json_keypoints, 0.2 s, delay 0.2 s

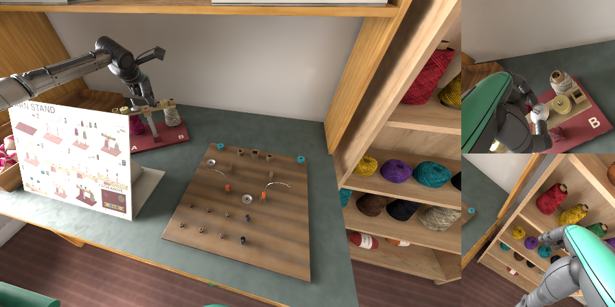R 352 -371 435, 0 0 -100, 100 0 0, 96, tips 15 -12 123, 21 106 124, 4 106 125, -13 107 122, -28 104 102. L 654 426 185, 6 -8 -99, -85 -52 0, 15, tips 17 -25 107, 18 -66 108, 7 -45 64, -10 -42 58, -22 -41 52. Base. Head 12 39. Camera 126 18 508, 70 17 -70, 21 -98 -2
{"right": {"points": [352.5, -371.5, 555.5, 294.4, -370.8, 435.5, 410.4, -371.0, 435.4], "thumb": [14.9, -12.1, 123.0], "index": [21.1, 105.7, 124.2], "middle": [4.0, 106.4, 125.3], "ring": [-12.5, 106.7, 121.6], "little": [-28.1, 104.4, 102.2]}, "left": {"points": [647.5, 435.9, 304.3, 639.3, 416.5, 184.9, 669.5, 435.1, 185.0], "thumb": [17.3, -25.0, 106.6], "index": [17.7, -66.3, 108.0], "middle": [6.7, -44.6, 64.1], "ring": [-9.7, -41.8, 57.6], "little": [-21.9, -41.4, 52.4]}, "base": [0.0, 0.0, 0.000], "head": [0.214, 0.675]}

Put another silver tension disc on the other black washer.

{"right": {"points": [352.3, -371.5, 555.5, 294.2, -370.8, 435.6, 410.2, -371.0, 435.4], "thumb": [14.9, -12.0, 123.1], "index": [21.1, 105.6, 124.2], "ring": [-12.6, 106.7, 121.6]}, "left": {"points": [646.4, 438.4, 292.6, 645.6, 420.4, 173.6, 662.9, 431.1, 173.6], "thumb": [15.3, -27.0, 105.7], "index": [18.4, -61.5, 106.0], "middle": [6.7, -44.6, 64.0], "ring": [-9.8, -41.2, 57.8], "little": [-21.3, -40.6, 53.1]}, "base": [0.0, -0.1, 0.000], "head": [0.217, 0.675]}
